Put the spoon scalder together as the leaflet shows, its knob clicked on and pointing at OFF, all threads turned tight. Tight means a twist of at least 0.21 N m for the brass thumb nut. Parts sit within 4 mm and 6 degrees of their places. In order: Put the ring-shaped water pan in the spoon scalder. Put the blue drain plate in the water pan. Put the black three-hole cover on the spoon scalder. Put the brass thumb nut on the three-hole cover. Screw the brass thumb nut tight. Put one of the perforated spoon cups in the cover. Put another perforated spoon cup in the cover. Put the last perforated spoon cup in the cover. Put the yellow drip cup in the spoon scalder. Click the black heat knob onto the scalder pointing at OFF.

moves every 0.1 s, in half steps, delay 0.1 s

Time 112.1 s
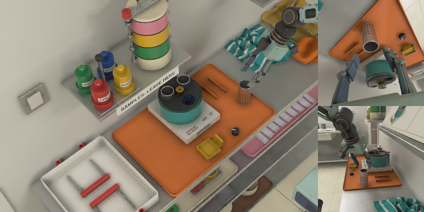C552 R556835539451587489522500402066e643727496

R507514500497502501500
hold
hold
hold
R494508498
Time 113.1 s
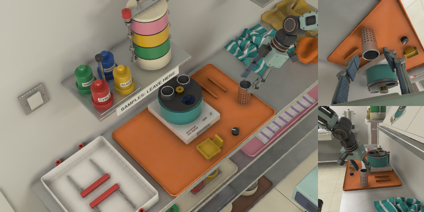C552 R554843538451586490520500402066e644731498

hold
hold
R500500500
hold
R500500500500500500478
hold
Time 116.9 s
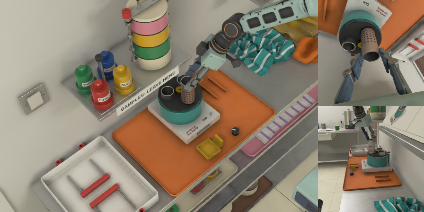C552 R500812516450586503494500400047e604706482

R500544500
R500556500
R500560500
R500552500
R500538500
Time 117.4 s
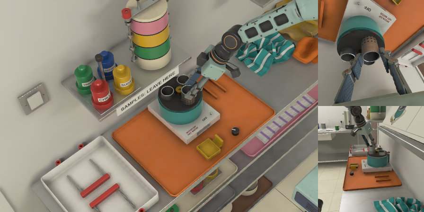C552 R500825516450586503494500400047e600711487

R500524500
R500518500
hold
R502502501
hold
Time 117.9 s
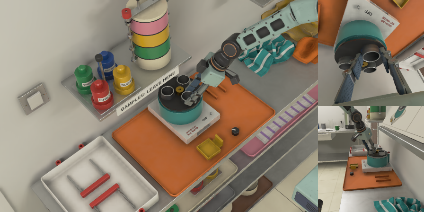C552 R500831516450586503494500400047e598714490

hold
R500502500501500498515
hold
hold
hold
hold
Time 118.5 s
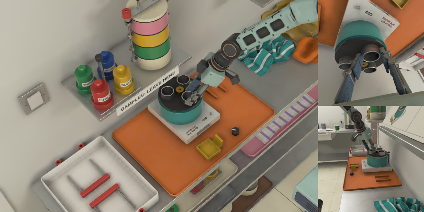C552 R500831516450587503494500400047e598714489

hold
hold
hold
R504492501
R510480500
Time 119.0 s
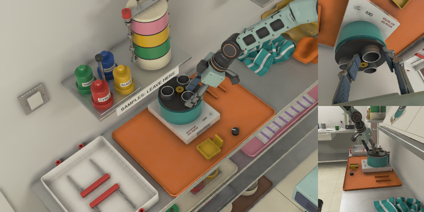C552 R500832516450587503494500400062e597714489

R521474495501498498500
R528474490502496497500
R539486475508488491500
R554506457515476481500
R559532438517464471500
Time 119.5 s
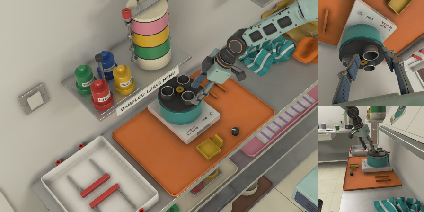C552 R506826513453588504498504400062e602708484

R553554432515456464500
R546572432511452459500e440508488
R538580437508450457500e428526506
R532576447505452460500e428536516
R525568456502458465500
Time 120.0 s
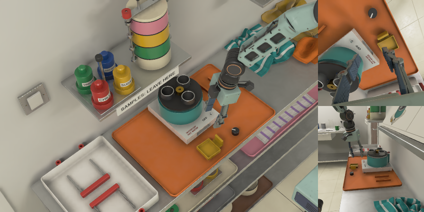C552 R520841496482598502541509409062e590707479

R515554471498472474500
R508540484497486486500
R503524495499494494500
R501510498
hold
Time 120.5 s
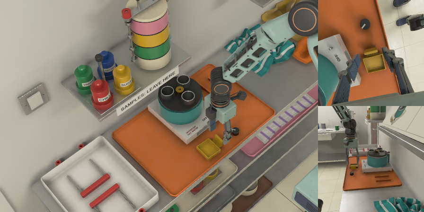C552 R524854489502600500562499421062e578716483

hold
R499508502499502502496
R499518502
R501528503
R499530502
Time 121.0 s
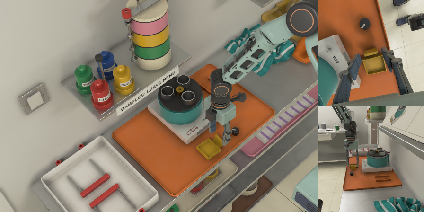C552 R524857490501600499561499421058e577717484

R500526500
R500518500
R500510500
hold
hold
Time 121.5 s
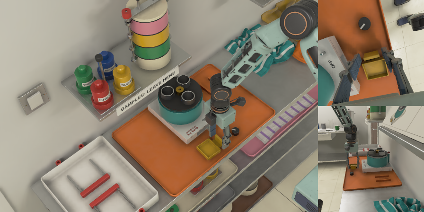C552 R524863490501600499561499421058e574721485

hold
R500500500500500500478
hold
hold
hold
hold
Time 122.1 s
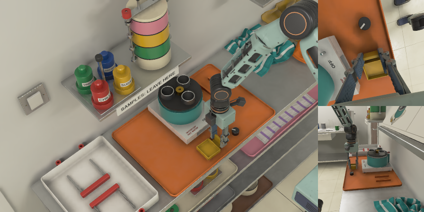C552 R524863490501600499561499421039e574721485

hold
R501496498500502500496
R502488497500504500500
R505482493502518501500
R508480488502540501500
R512482482500556500500
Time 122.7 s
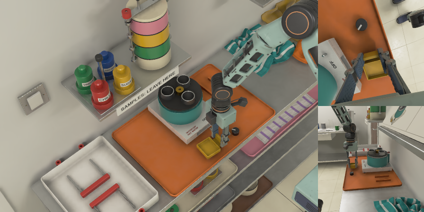C552 R525860489501600500553500415039e574718483

R515486481498564499500
R514488480498566499500
R511490481498566499500
R508492484500566500500
R506496487500564500500
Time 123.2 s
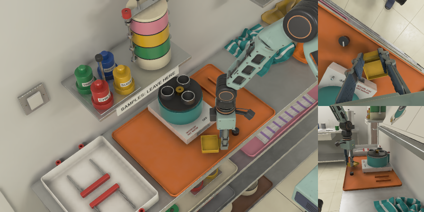C552 R528856483501600499495499400039e573712475

R503496492498566499500
R496500499498566499500
R490502508500564500500
R487504513501558498500
R487506513500544500500
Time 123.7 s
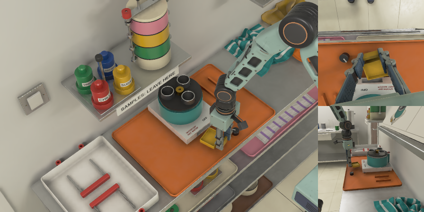C552 R527856483501600499438500421039e569710469

R490512508500526500500
R497512505502510501500
hold
hold
R499500502500500500500
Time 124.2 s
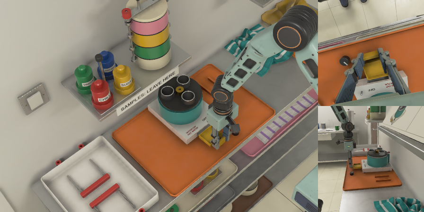C552 R526858485501600500426500433039e566712468

hold
R500500500
R500500500500502500500
R498500503500504500500
R494500508
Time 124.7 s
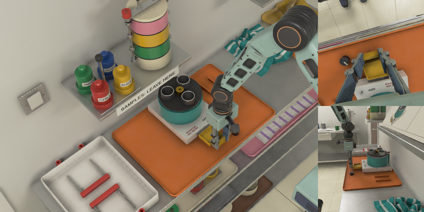C552 R525858485501600499425500434039e566712468

R493500510
R492500509
R492500509
R494500508
hold
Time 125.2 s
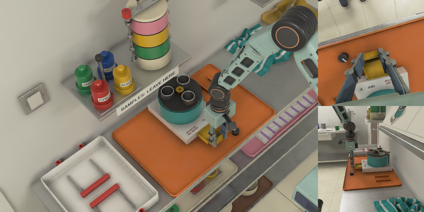C552 R523858488501600499424500435039e565713469

hold
hold
R489500509
R481500521
R471500531
R469500535
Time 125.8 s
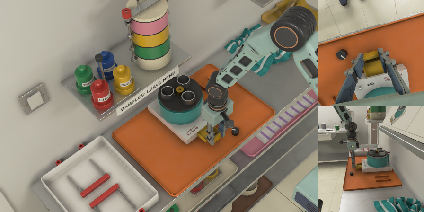C552 R521858490501600499424500435039e565715470

R473500530501502503500e498518521
R480502523
R487502515
R490500510
R495500507
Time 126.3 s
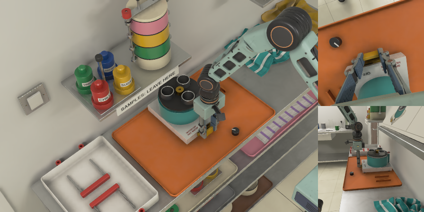C552 R515859497500600499424500435039e564719475

hold
R499500502
hold
R499500502500500500515
hold
hold
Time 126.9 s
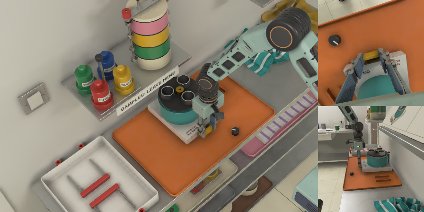C552 R514859498500600499424500435039e563719475

hold
hold
R501492498
R501480498
R501468498
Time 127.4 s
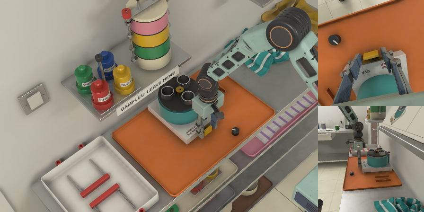C552 R514858498500600499424500435054e564719475

R504462501
R528464502500504500500
R554472506500510500500
R578492507498514499500
R588514509498514499500
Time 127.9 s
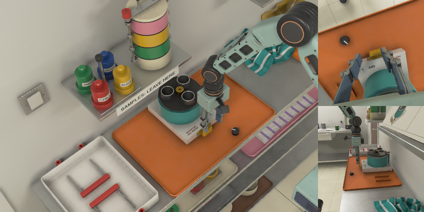C552 R520849498500600500422500438054e571712472

R585528510499514497500
R572532508499512497500
R542528502
R521524502501504498500
R506514502
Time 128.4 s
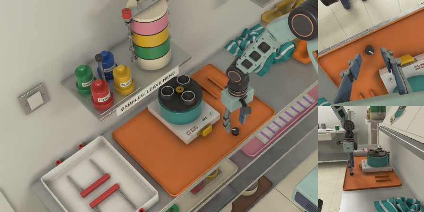C552 R539855500501600499416500447054e577710474

R500504500500500500500
hold
hold
R501514498498500499494
R501528498
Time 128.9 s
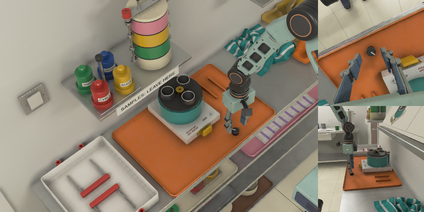C552 R540857500501600499415500447054e576711475

R500530500
R499522502
R500512500
hold
hold
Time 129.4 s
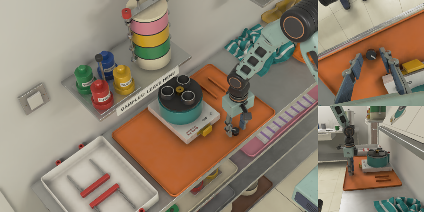C552 R540863500501600498415500447048e573715478

hold
R500500500500500500471
hold
hold
hold
hold
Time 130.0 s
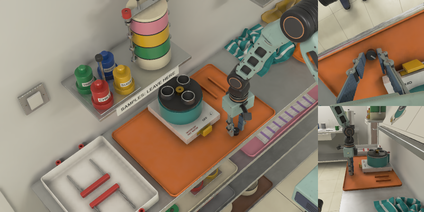C552 R540863500501600498415500447028e573715478

hold
hold
R500500500500500500490
R500498500
R499490502500498500500
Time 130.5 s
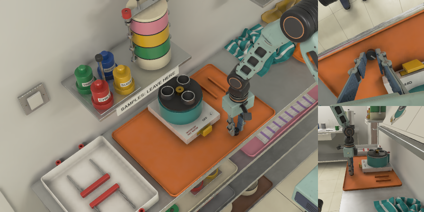C552 R540863500501600498415500447027e573715478

R495480504500494500500
R485470512500478500500
R473464518502462501500
R463460523500450500500
R458458527500442500500
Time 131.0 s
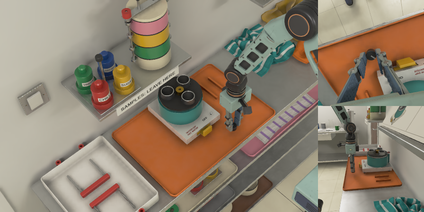C552 R537857502501600499425500434027e576712477

R455460530500438500500
R455464530502440501500
R455470530502440501500
R456478528500442500500
R460492526500448500500
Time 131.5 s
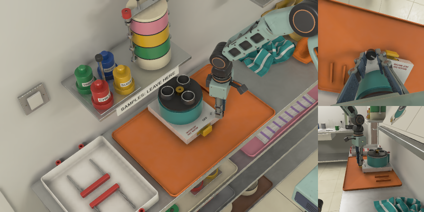C552 R525847510501600500471500404027e579714481

R470504523500460500500
R481512514500474500500
R492516504
R498512499
R500504500
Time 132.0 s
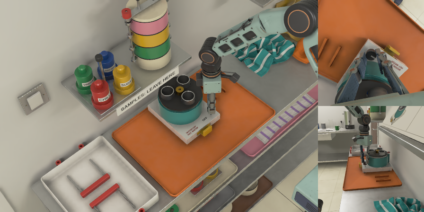C552 R518848515502600499503499400027e577720486

hold
hold
R500504500499500502500
R500506500
R500510500
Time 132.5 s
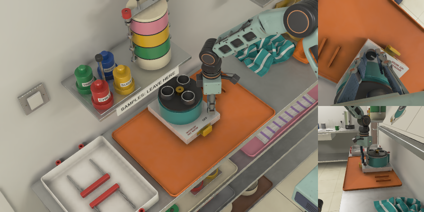C552 R518849515501600499503499400027e577720486

R500512500
R500514500502500501500
R500514500e502508508
Re502506508
hold
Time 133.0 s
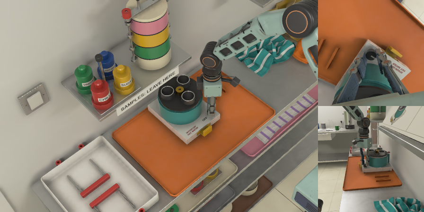C552 R518852515501600500503500400027e576721488

hold
hold
R500506500
R500510500
R500514500
R500520500
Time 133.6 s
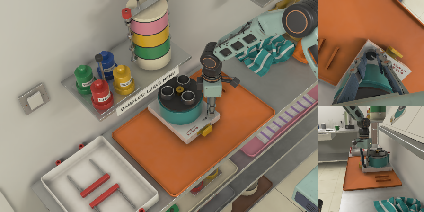C552 R518852515501600500503500400027e576722488

R500528500499500502500
R500534500
R499540502
R497544501
R500540500
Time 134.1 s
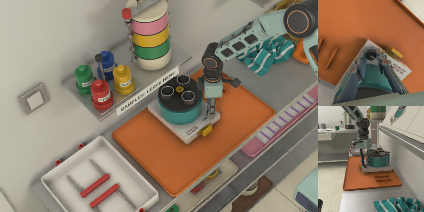C552 R518853515499600500503500400028e576723489

R500528500500500500500
hold
hold
R500518500
R500510500
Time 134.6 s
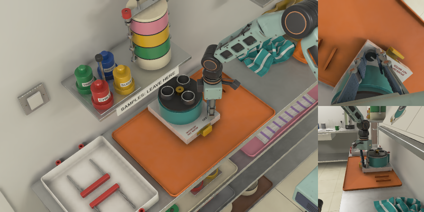C552 R518855515499600500503500400026e576724489

R500502500
R500496500
R500494500
hold
hold
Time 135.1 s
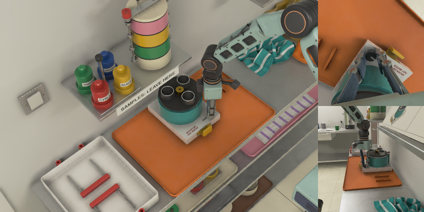C552 R518855515499600500503500400026e576723489

R500496500498494499500
R500498500498488499500
R500498500500486500500
R500500500500486500500
hold
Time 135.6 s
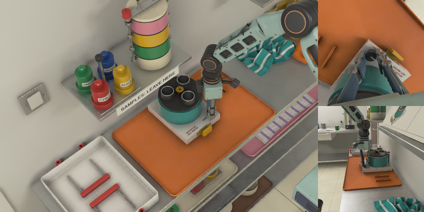C552 R518855515500600500510500401026e576723489

R500500500500496500500
hold
hold
R500500500500500500524
hold
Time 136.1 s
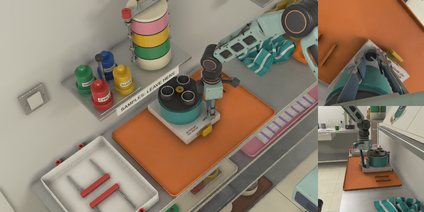C552 R518855515500600499513499401026e576724490

hold
hold
hold
hold
R500492500
R500476500
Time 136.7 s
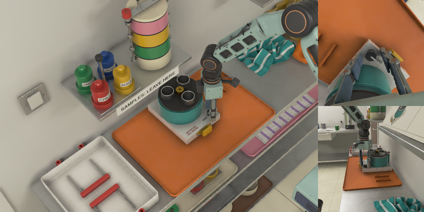C552 R518855515500600499513499401050e576724490

R508460496503508502500
R518448488509520508500
R524438472512530511500
R525428452513536513500
R524422436512534515500
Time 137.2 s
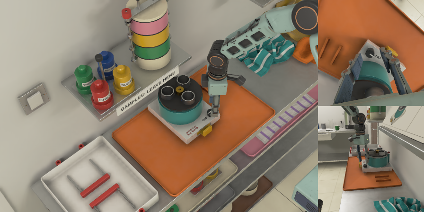C552 R521843512495600505500505400051e581712481

R525420432510532514500
R522426440507528512500
R518438449505522511500
R512460465503516507500
R505484482501508503500
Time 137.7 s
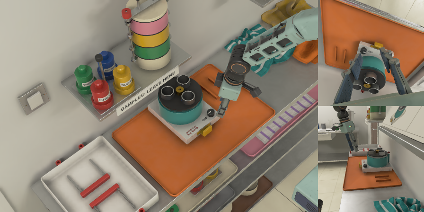C552 R527823496485597518471513405051e593694454

R500500493
hold
R500502500500500500500
hold
hold
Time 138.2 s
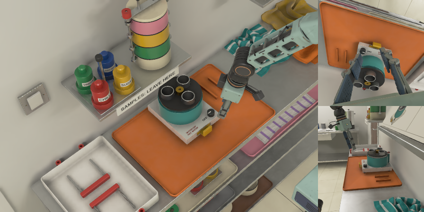C552 R528822493484597519467513406051e595692451

hold
hold
hold
hold
hold
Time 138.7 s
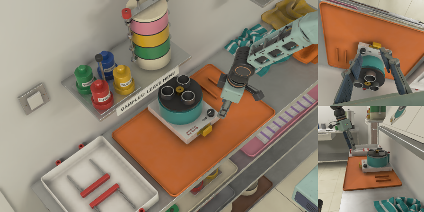C552 R528822494484597519467513406051e594692451

hold
hold
hold
hold
hold
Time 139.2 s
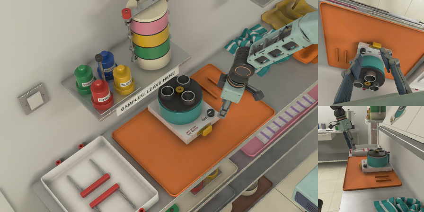C552 R528822494484597519467513406051e594692451

done
